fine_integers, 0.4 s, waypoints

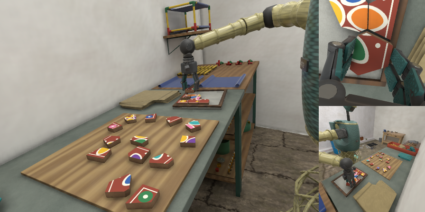R 631 -527 62, 0 0 -100, 99 -17 1, 62. Base. Camera 328 579 344, 41 -86 -31, -91 -38 -13
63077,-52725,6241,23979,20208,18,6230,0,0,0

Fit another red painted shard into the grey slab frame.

63089,-52575,6273,23984,20207,20,5126,9,0,2
